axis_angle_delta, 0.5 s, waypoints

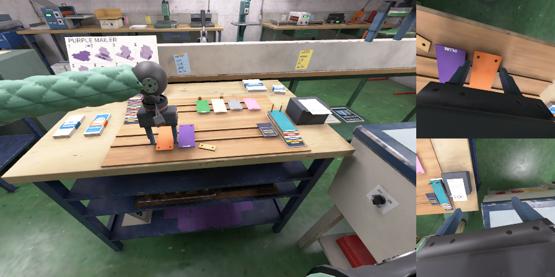R 599 -718 308, 0 0 -100, 0 -100 0, 110. L 586 23 34, 0 0 -100, 13 99 0, 66. Camera 142 -24 401, 74 -18 -65, -24 -97 0

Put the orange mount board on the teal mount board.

right position: -0.1 -0.1 0.0; rotation: -0.43 -0.82 -0.38 0.1
left position: 0.0 0.0 -0.6; rotation: -0.59 0.16 0.79 0.4; gripper: 5.4
